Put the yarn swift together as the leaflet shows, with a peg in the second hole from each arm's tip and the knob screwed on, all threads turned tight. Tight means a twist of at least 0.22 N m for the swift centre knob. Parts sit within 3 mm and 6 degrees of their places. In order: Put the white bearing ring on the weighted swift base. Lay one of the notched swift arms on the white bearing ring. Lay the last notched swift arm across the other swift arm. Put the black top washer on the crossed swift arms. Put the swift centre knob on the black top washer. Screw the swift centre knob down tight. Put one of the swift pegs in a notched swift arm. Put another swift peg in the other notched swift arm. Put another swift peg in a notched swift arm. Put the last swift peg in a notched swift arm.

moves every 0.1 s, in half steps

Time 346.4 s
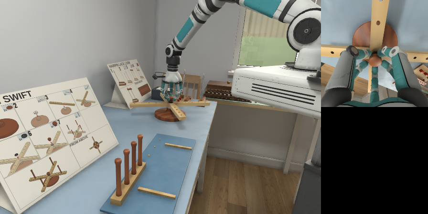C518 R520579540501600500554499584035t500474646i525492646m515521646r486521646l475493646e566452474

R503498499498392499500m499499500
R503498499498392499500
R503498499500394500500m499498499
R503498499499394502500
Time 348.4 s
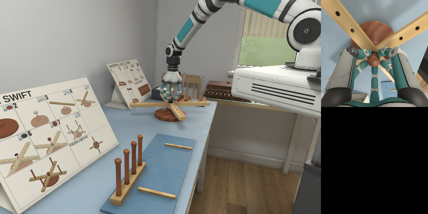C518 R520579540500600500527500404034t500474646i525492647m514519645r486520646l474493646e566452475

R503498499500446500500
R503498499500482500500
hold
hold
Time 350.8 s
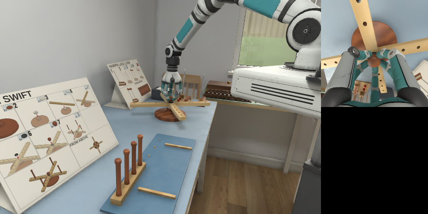C518 R519580540500600500452500588027t500477645i520494646m512516645r489518646l477495646e566453475

R506494496500606500500
R506494496500606500500
R506494496500606500500
R505494494500606500500
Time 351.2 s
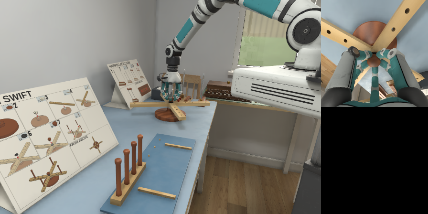C518 R520580540500600500529500596027t500477645i520494646m512516645r489518646l477495646e566453475

R505494494500606500500
R504494496500608500500
R503494495498608499500m487485489r511479486l522503488
R503494495500606500500
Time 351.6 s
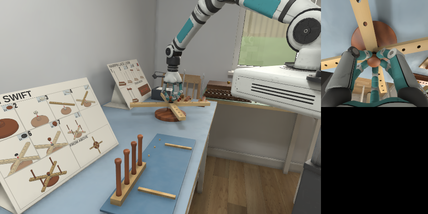C518 R520580540501600500589500547027t500477645i520494646m512516645r490518646l478495646e566453475

R503494495500606500500
R500494496500606500500
R500494496500606500500
R500494496500606500500
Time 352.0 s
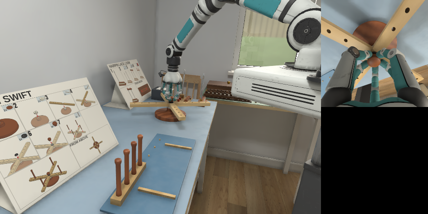C518 R520580540500600500596500470026t500477645i520493646m513515645r490518646l478495646e566453475

R499494497500608500500i479507488m486487490r510479487
R499494497500580500500
R499494497500538500500t500514493i479508488r509479487l522501489
hold
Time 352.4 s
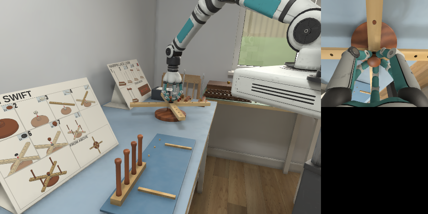C518 R520580540501600500572499431026t500477646i520492646m514515645r491518646l478496646e566453475

R503498499500498500500i479509487m484488489r507479487l522499488
hold
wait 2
Ri479510487m484489489r507478487l522499488
Rt500510495i485507492m490491493r507485492l515501493
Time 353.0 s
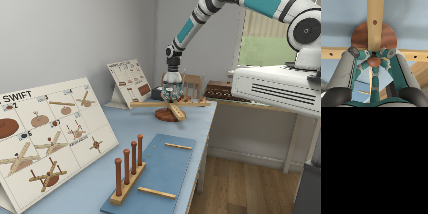C518 R520580540501600500574500433026t500477646i520492646m513515645r490518646l478496646e566453475

R503498499500498500500t500503499i495502498m497497498r502495498l505500498
R503498499500490500500t500499500i500499500m501500500r500501500l499500500
R500496500500464500500i501500500m500501500
R500496500500440500500t500499500m500501500r500500499
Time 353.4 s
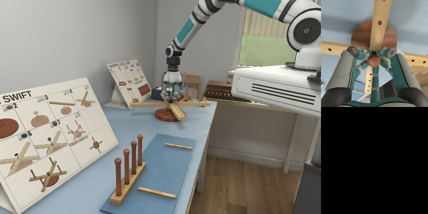C518 R520580540501600500582500442030t500475646i522492647m514517646r490520647l476495646e566453475

R499496502500428500500i500500499r500500499l500500499
R499496502500434500500t500498499i501499499m501500499r499501499l498499499
R500496500500460500500m501500499l498499500
Rt500500499i501499500
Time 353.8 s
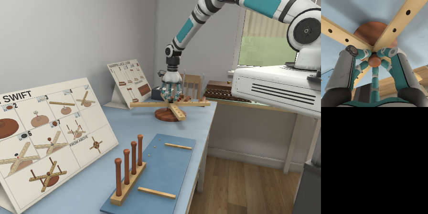C518 R520579540501600500598499482034t500473645i523491646m515519646r488521646l475495645e566453475

Rt500501500
R503498499m500499499r501499499
Rt500498502i500501501m500503501r497499501l501498501
R503498499500504500500t500501502i497502501l504499501
R503498499500506500500t500503501
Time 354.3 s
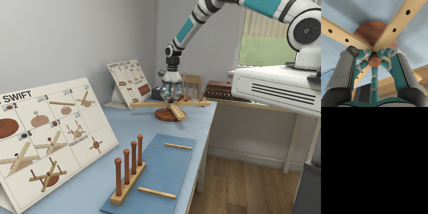C518 R520579540501600500598499481036t500474647i523492647m516521646r485521647l476493647e566453475

R503498499499512502500t500505500i495502500l505501500
R503498499499518502500t500506500i499501500l506501500
R503498499500526500500t500501500i497501499m500499500r502498499l503500499
R501498498500532500500t500506496i489504494m494492496r507491495l511503494
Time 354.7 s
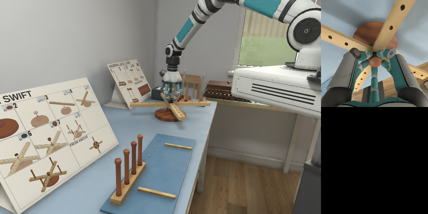C518 R520579540500600500594500466033t500477647i522492648m515521646r485520647l478494647e566453475

R503498499500536500500t500512493i480507488m489485491r512484490l518505489
R503498499500538500500t500510494i482507490m491488493r509487492l515504491
R503496499500536500500t500510495i483509490m490489493r507486492l516502491
R503496499500530500500t500511494i481511489m488489492r507483491l518501490
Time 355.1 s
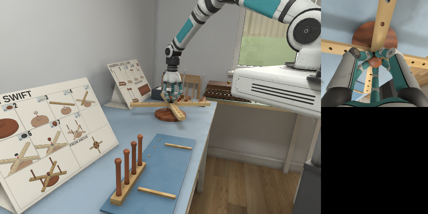C518 R520580540501600500582499443029t500479645i519490646m517517645r489520646l479497646e566453475

R503496499500518500500t500512493i480513487m485488491r507481490l521500489
Rt500513493i480515487m484488490r508480489l522499488
Rm483489490r507480489l523498488
Ri481516486l523497488
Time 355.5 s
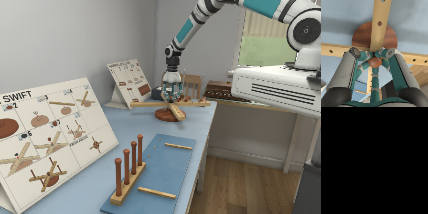C518 R520580540501600500580499439028t500479645i519490646m517516645r489520645l479497646e566453475

hold
Ri481517487m482490490r506479489l523496488
R503494499
hold
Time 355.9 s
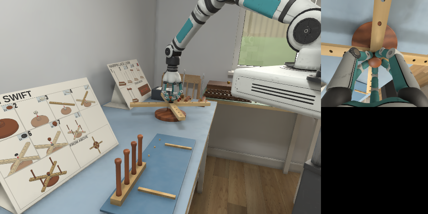C518 R520580540501600500580499440028t500479645i519490646m515517645r488519646l479496646e566453475

R502492496i481517486l524496488
hold
hold
Rt500509496i486512491m490491494r506486493l517499492
Rt500503499i496504498m496498498r502496498l505499498
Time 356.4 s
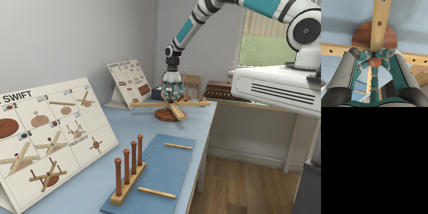C518 R520580540501600500580499440029t500479646i519491646m515517645r487519646l479495646e566453475

R501492498t500499500i500499500m500501500r500501500l500501500
R501492498i501500500m500501500l499500500
Rt500500499r499500499
Rt500500499i500501499m500500499r499500499l499499499
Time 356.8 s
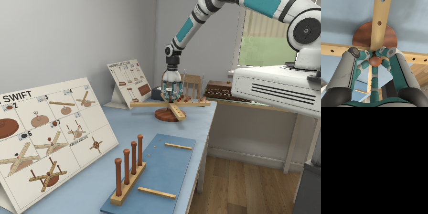C518 R519579540501600500579499439032t500477646i522489647m517519646r487520646l478495647e566453474

Rt500497500i501500499m501502500r498502500l498499500
Rt500497500i502500499m501502499l498499500
Rt500498500r499501500
Ri501500500m499500500
R503500499i503501500m499500501l498498500
